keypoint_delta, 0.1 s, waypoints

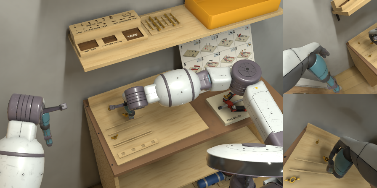R -76 1137 969, 0 100 0, -14 0 99, 0, tips 24 46 133, 28 66 135, 9 55 83. L -358 879 695, 0 100 0, 40 0 -92, 119, tips 22 14 152, 30 -130 154, 6 -130 154. Base. Camera 1195, -1 72 69, 100 2 0

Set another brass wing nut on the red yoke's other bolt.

R513487500500500501500500501t501502499i501498498m500500500 L500500499 B500500500
